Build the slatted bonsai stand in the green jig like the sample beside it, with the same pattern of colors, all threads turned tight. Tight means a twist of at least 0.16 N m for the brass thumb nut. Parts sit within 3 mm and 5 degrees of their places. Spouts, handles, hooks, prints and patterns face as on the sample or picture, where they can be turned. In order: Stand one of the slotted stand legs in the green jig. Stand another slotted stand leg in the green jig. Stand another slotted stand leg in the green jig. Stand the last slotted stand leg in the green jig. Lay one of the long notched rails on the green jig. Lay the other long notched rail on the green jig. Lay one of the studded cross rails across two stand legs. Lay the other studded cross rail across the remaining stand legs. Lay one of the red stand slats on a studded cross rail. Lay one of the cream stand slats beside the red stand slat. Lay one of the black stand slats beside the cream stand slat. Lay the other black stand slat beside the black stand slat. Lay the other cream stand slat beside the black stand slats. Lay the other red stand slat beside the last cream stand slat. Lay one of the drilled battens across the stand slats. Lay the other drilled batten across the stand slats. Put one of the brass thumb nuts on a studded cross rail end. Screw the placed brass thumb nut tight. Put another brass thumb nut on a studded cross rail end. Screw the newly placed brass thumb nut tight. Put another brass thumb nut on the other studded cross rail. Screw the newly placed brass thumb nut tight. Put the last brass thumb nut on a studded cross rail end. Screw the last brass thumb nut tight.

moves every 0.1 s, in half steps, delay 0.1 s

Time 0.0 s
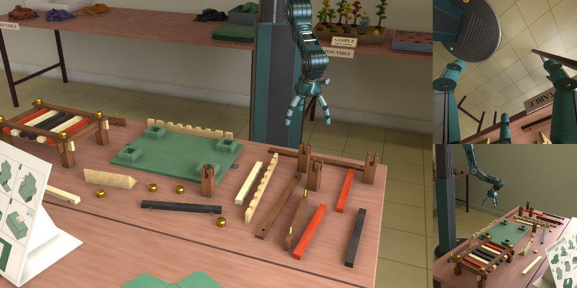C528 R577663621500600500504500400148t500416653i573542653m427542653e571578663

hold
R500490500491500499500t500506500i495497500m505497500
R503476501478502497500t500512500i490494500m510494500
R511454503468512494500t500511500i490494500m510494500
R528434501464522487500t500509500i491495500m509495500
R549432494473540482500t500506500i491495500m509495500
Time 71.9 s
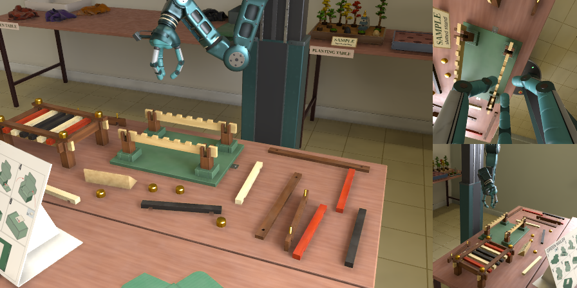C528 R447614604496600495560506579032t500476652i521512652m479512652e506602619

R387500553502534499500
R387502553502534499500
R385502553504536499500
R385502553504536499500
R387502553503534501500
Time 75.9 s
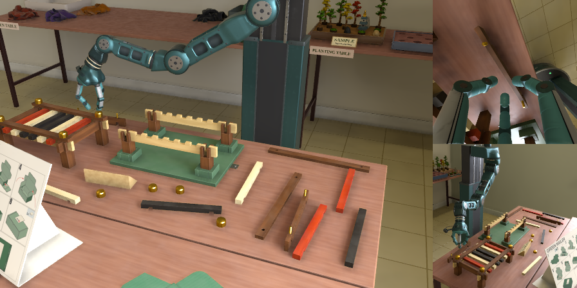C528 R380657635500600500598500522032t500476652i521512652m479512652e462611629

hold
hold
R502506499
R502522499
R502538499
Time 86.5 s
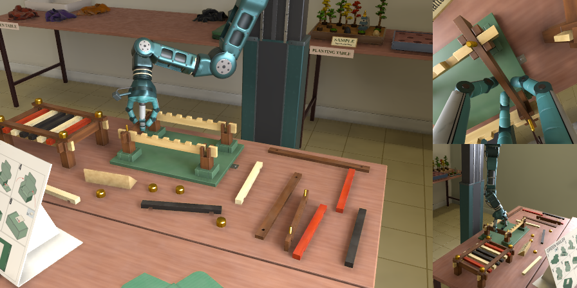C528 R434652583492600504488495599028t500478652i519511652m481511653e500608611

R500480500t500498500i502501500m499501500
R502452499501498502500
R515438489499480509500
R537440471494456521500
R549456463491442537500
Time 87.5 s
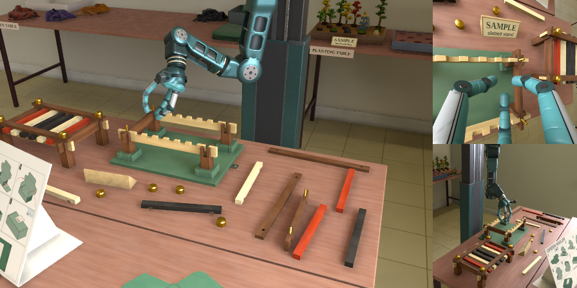C528 R448636571448582476436482575031t500476652i521512652m480512652e521614614

R554500453511436540500
R557502449516434537500
R559502449518434536500
R559502449520436535500
R560500446523434537500
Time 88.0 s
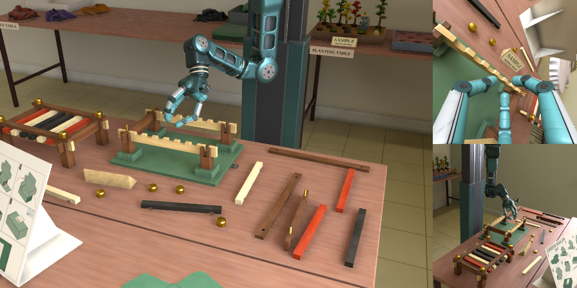C528 R465636556444565448419444518031t500476652i521512652m480512652e536615618

R560500446525434536500
R559500444525436536500
R559500444525436536500
R559500444525438536500
R559500444525438536500
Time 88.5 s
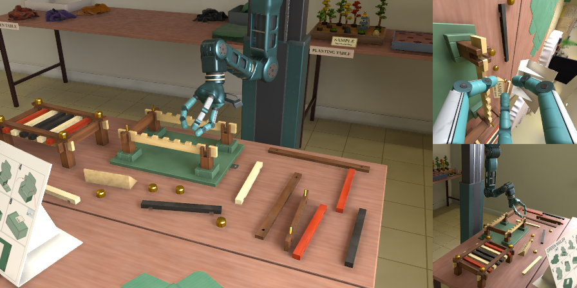C528 R480636542457561434446424465031t500476652i521512652m480512652e535615619

R561500444523438539500
R559498444522438539500
R561500444522438539500
R559500444520438542500
R559500444520438542500
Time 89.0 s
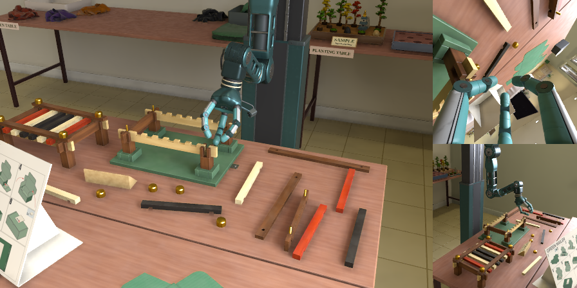C528 R499636525477564427514428432031t500476652i521512652m480512652e532615612

R559498444520440542500
R559498444521440544500
R559498444523438543500
R558500445526438540500
R558498445527438537500
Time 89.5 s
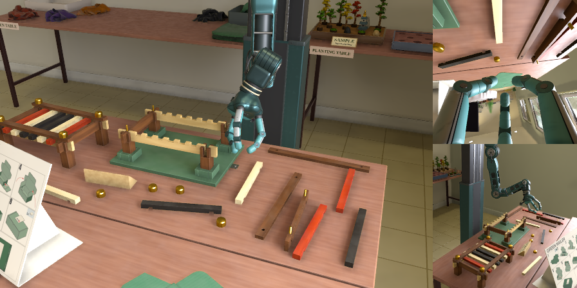C528 R514636511490572431570455444031t500476652i521512652m480512652e533614603

R554498448530440534500
R553498451535440530500
R551498449540440527500
R547500453544442523500
R542502456548444518500
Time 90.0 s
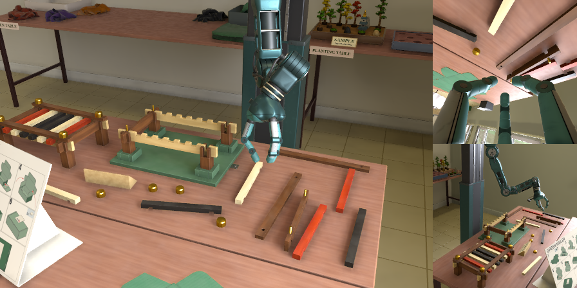C528 R529636498500589455599493485031t500476652i521512652m480512652e538609584

R541502459555448513500
R543506458550444511500
R546514455539438508500
R545526458525438504500
R540534463511444503500
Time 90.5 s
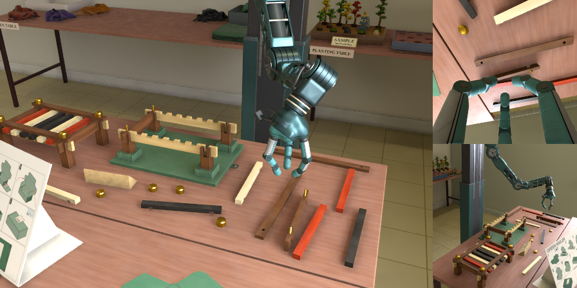C528 R541639487500600497592501539031t500476652i521512652m480512652e544594561

R530540475503460501500
R516542486497476499500
R507532496497490499500
R502514499
hold
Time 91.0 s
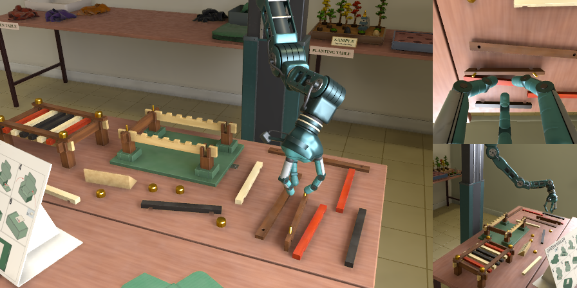C528 R547648482500600500579500562031t500476652i521512652m480512652e547590557

hold
hold
R498508501e499510503
R500522500e498524501
R500534500e500538500
R500538500e500542500
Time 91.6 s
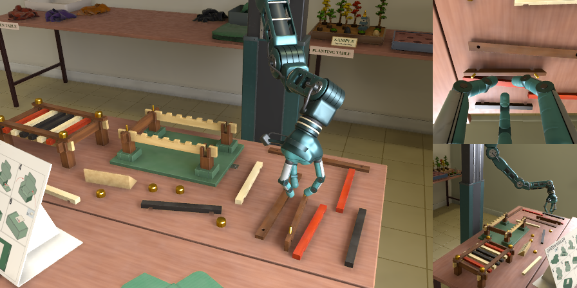C528 R547650482500600500579500562031t500476652i521512652m480512652e547592557

R500532500e500534500
R500518500e500518500
hold
hold
hold
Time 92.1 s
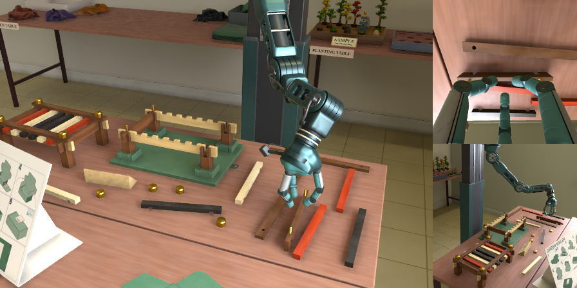C528 R547656482500600500579500562031t500476652i521512652m480512652e547599557

hold
R500520500
R498538501
R498546501
R500546500
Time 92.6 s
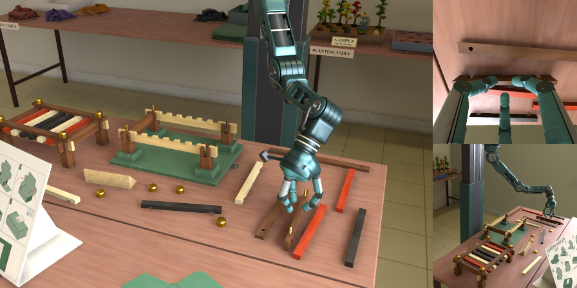C528 R547662482500600500579500562031t500476652i521512652m480512652e547599557

R500538500
R500526500
R500514500
hold
hold
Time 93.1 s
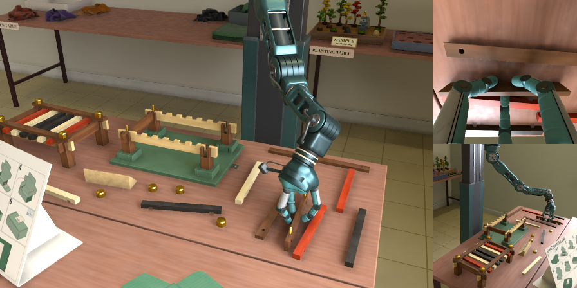C528 R547669482500600500579500561031t500476652i521512652m480512652e547598556

Rt500503500i498499500m502499500
Rt500509500i493496500m507496500
Rt500503499i498499499m502499499
Rt500505498i493496497m507496497
Rt500508496i489493494m512493494
Rt500511496i486492494m514492494
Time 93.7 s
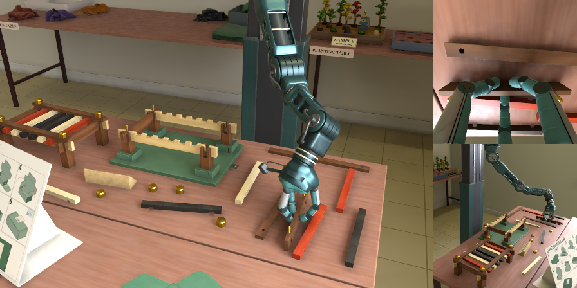C528 R547669482500600500579500562018t500482651i515508651m485509651e547598556

Rm512493494
hold
Rt500504498i493496496
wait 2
R500496500
R500484500e500486500
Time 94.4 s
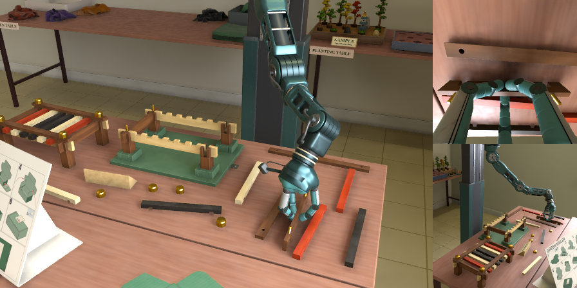C528 R547669482500600500579500561009t500489649i509505649m485508652e547598556

R500470500e500468500
R500456500e500460500
R501450502e499462503
R501450502e499462503
R500458500e498460501
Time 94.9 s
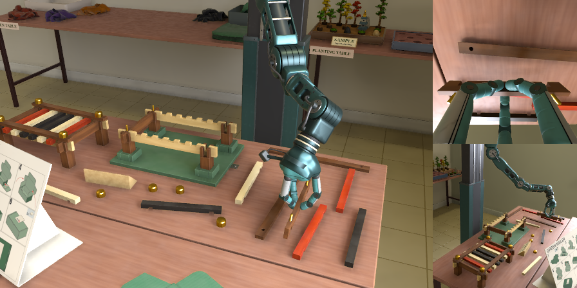C528 R547658482500600500579500562009t500489649i509505649m485508652e547589557

R500462500e500460500
R500460500e500460500
R500460500e500460500
R500462500e500460500
R500462500e500460500
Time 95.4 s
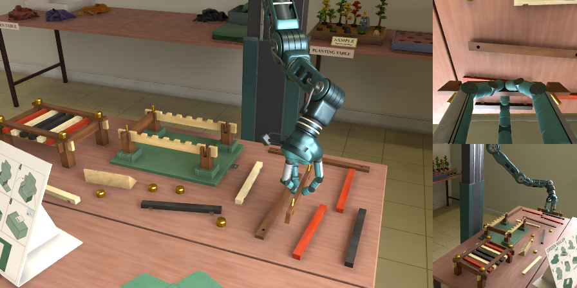C528 R547647482500600500579500562009t500489649i509505649m485508652e547578557

R500468500e499458498
R500484500e499468498
Re499486498
R500500500500498500500
hold
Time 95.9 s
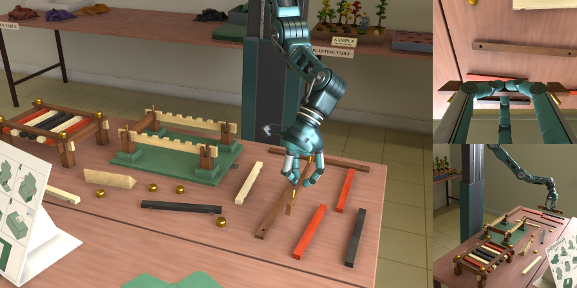C528 R547643482500600500579500562009t500489649i509505649m485508652e547571556

hold
R490482514
R477468533
R459472560499500498500
R445478582
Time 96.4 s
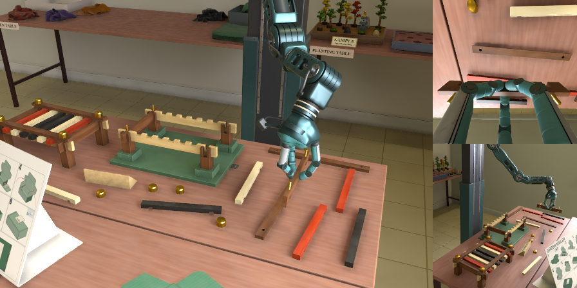C528 R542638489500600499578500562009t500489649i509505649m485508652e543580565

R436486593499500498500
R434494598499500496500
R432498601
R434498598501500497500
R434500598501500497500
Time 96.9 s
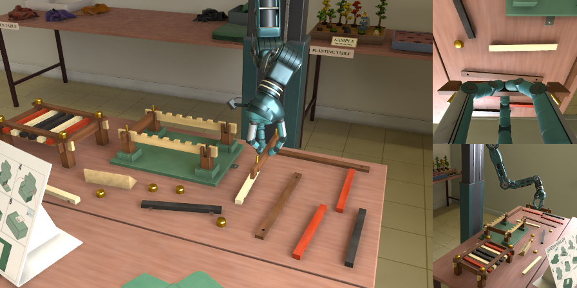C528 R526636513503600498578499562009t500489649i509505649m485508652e536592586

R434500598499500498500
R432500599499500498500
R432500599
R436500597499500498500
R439502594
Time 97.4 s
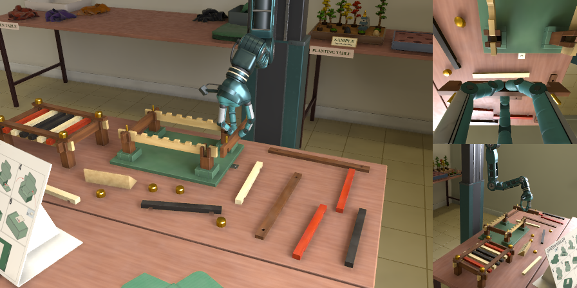C528 R506636542506600497578497562009t500489649i509505649m485508652e533598615

R446504584
R453508568502500499500
R467512547
R480516528500500500500
R490512514
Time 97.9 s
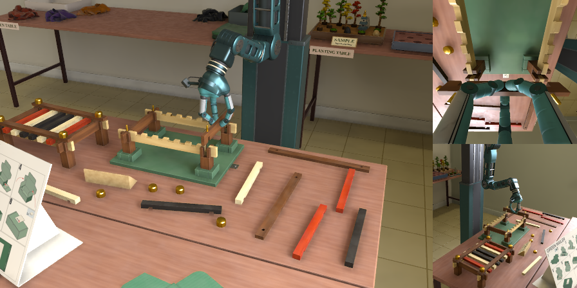C528 R495639559507600497578496562009t500489649i509505649m485508652e539598625

hold
hold
hold
R502502499
R502506499
R502508499500498500500
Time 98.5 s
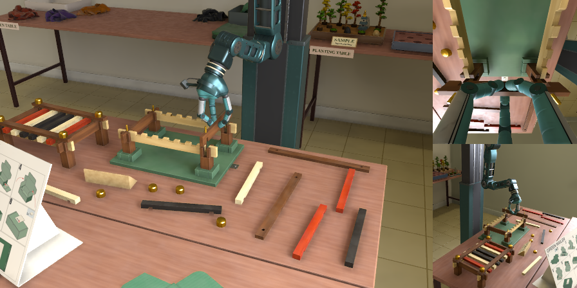C528 R495640559507600497578496562009t500489649i509505649m485508652e539597626

R502508499
R502508499502498499500
R502506499
R500504500
R500506500
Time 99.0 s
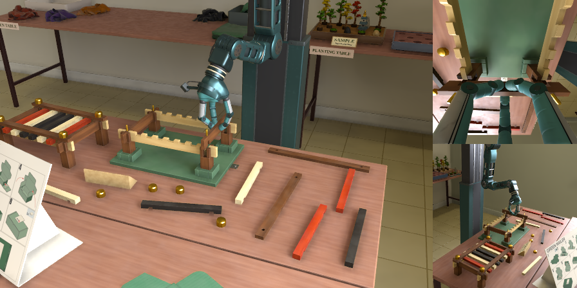C528 R495642559507600498577496563009t500489649i509505649m485508652e539597626

R500508500
R500510500
R501510502
R501510502
R500510500
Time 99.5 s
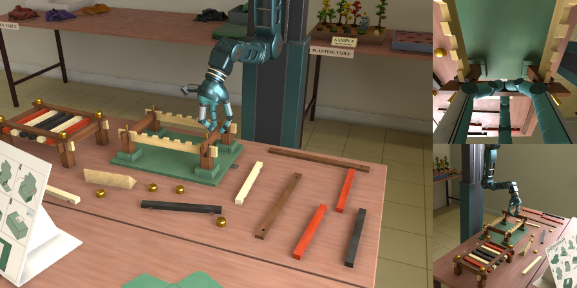C528 R495645559507600498577496563009t500489649i509505649m485508652e540597626

R499510498
R500510500
R500508500
R500508500
R500510500
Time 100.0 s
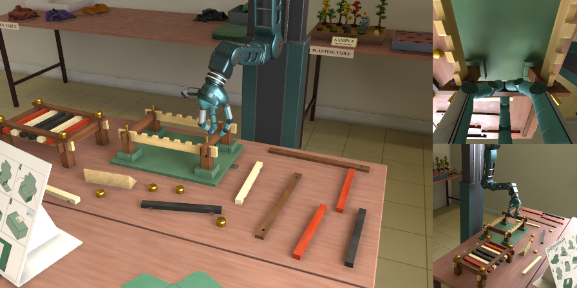C528 R495647559507600498577496563009t500489649i509505649m485508652e540597627

R500510500
R500510500
R500510500
R500510500
R500508500
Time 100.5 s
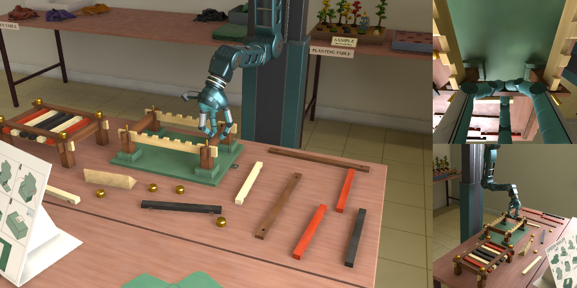C528 R495651559507600498577496563009t500489649i509505649m485509652e540597627

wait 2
R502502499t500502499i495497497m512493494
Rt500497501i501500500m506496497
Rt500491503i507504503m499501500
Rt500490504i510506504m496502501
Rt500491503i510506504m496503501
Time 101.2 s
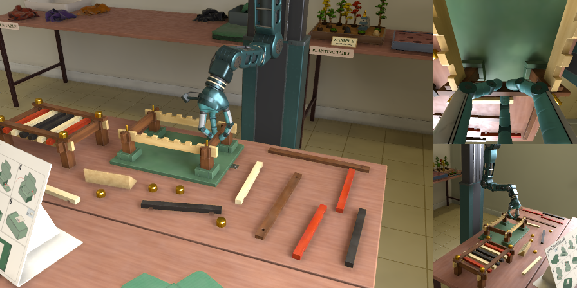C528 R495651559507600498577496563019t500482652i514508651m484509652e540597627

R500498500t500496501i506503502
R500494500t500498500i503502500
R502470499t500494500i505503500m494504500
R511448494500496500500t500493500i506503500m493504500
R547450470501484502500i505503500
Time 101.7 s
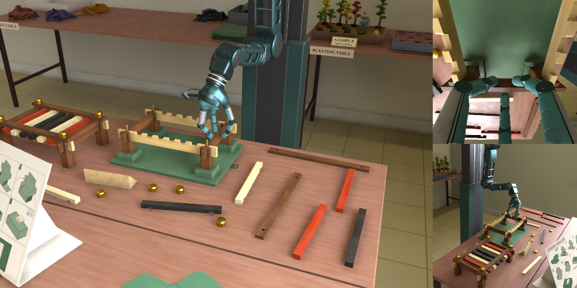C528 R496645559507600498577496564037t500473653i523513653m477513653e540597627

R585466446501470502500
R607480435501464502500
R613492433501462502500
R614498432501462502500
R614500432500462500500
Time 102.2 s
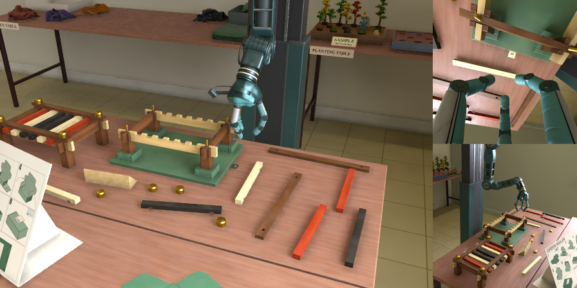C528 R520640544504600500555498583043t500471653i526515653m474515653e535598623

R614502430498462501500
R616502430498462501500
R616502432498462501500
R614506432500462500500
R611520433500462500500
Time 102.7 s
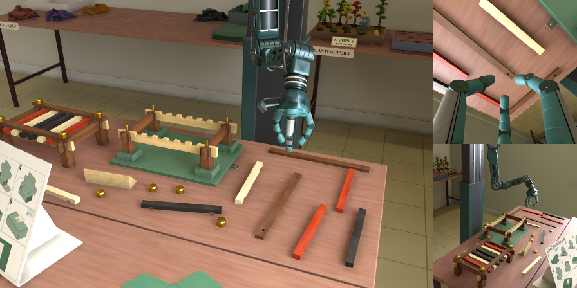C528 R554640524501600501519499598043t500471653i526515653m474515653e538597602

R601536437498466501500
R578554451498472501500
R554564467497482499500
R528560484497490499500
R511548494
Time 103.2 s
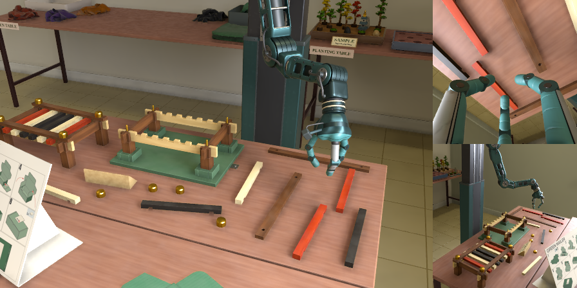C528 R573654513499600501497499600043t500471653i526515653m474515653e546593590

R501526497
hold
hold
hold
B501500500
B508500500
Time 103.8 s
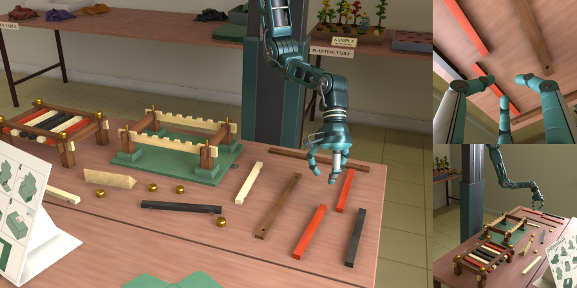C528 R574657513500600500497500600043t500471653i526515653m474515653e546593590

B521500500
B536500501
R496506493 B548500501
B556500501
B558500501
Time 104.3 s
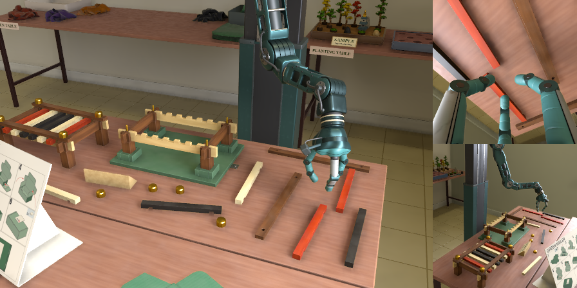C528 R569657500500600500497500600043t500471653i526515653m474515653e541593577

B556500501
B549500500
B539500500
B525500500
B510500500
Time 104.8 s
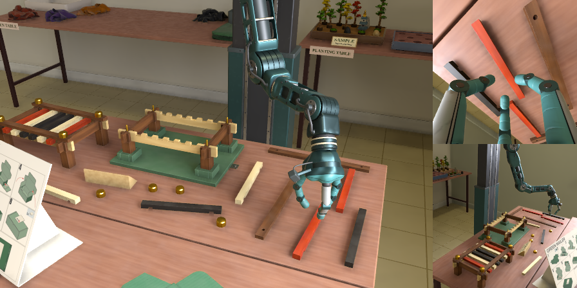C528 R558658473500600500497500600043t500471653i526515653m474515653e530593551

hold
hold
hold
hold
hold
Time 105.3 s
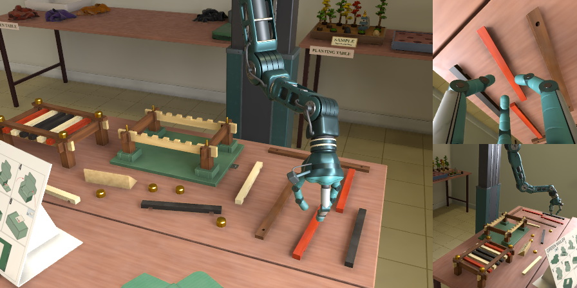C528 R558657472500600500497500600043t500471653i526515653m474515653e529593549

hold
hold
hold
hold
R497510499
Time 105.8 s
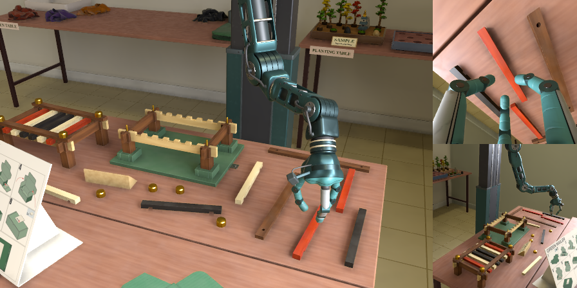C528 R557657472500600500497500600043t500471653i526515653m474515653e529593549

R497516497
R497512499
hold
hold
R500518500
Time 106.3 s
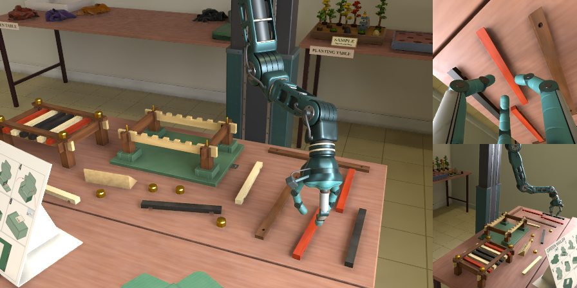C528 R557659471500600500497500600043t500471653i526515653m474515653e529593549

R499538498
R499546498
R500546500
R500536500
R500524500
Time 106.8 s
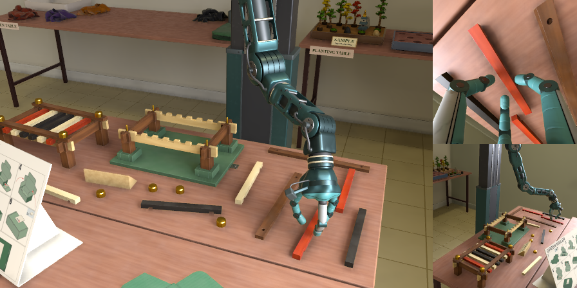C528 R557669471500600500497500600043t500471653i526515653m474515653e530592546

R500512500
hold
hold
Rt500504500i497498500m503498500
Rt500509500i492495500m508496500
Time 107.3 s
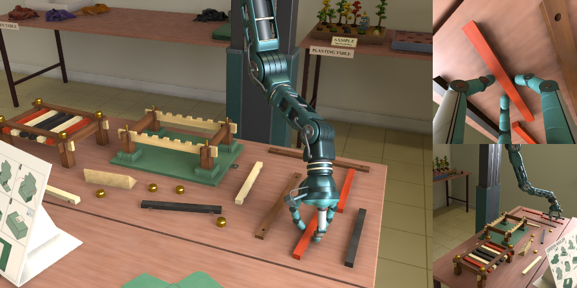C528 R557672471500600500497500600043t500471653i526515653m474515653e531591545

Rt500507500i494497500m506497500
Rt500505498i494496498m506497498
Rt500508496i489494495m510494495
Rt500511496i486492494m513492494
Rt500509497i487492494m510494496
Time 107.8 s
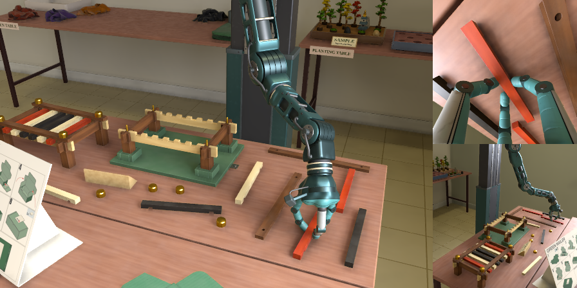C528 R557672471500600500497500600022t500482650i519511652m485509650e531591545

hold
hold
R498470501
R498436501500502500500
R492406507500506500500
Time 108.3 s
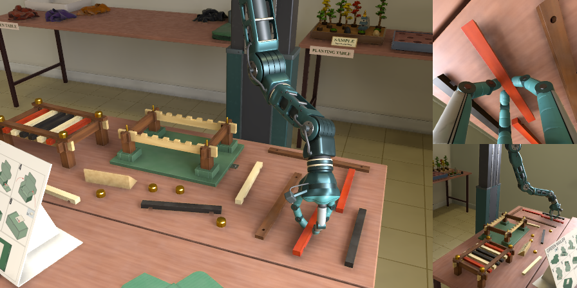C528 R557665471500600500497500600020t500484650i520512653m487508650e530592548

R483386518500512500500
R467384532500526500500
R450394546502538499500
R436422561502548499500
R425450572503556501500
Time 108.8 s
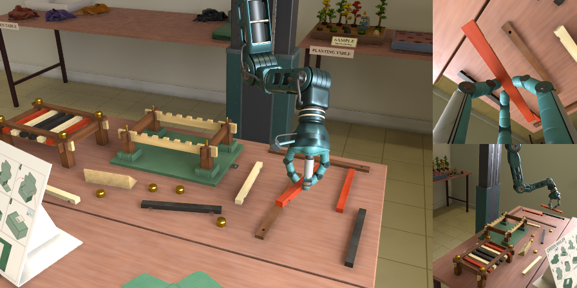C528 R546638481501600499524501597020t500484650i520512653m487508650e525596558

R421476573503558501500
R421492573501558502500
R421500573501560502500
R423500572503560501500
R421502573503560501500
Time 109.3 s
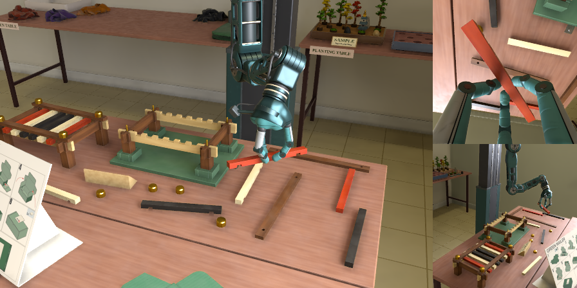C528 R527634499501600499567500574020t500484650i520512653m487508650e519598570

R421502573503558501500
R422502575501558502500
R422500575501558502500
R422500575503560501500
R423502572503560501500
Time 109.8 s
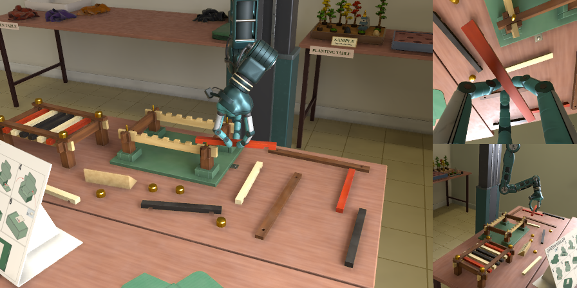C528 R504634521501600500597499523020t500484650i520512653m487508650e516597588

R423502572501558502500
R421502573501558502500
R421500573503558501500
R423500572503558501500
R423500572501558502500
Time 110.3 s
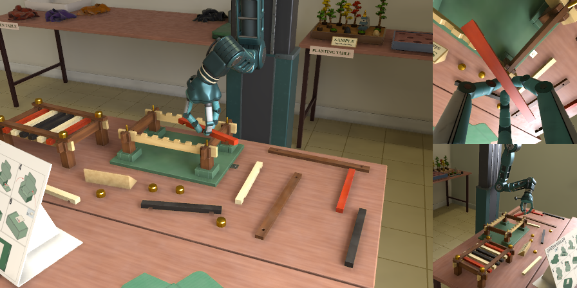C528 R485634539501600499597499474020t500484650i520511653m487508650e523596594

R421502573501558502500
R419502573503558501500
R419500573503558501500
R419500573503558503500
R421502573503558501500
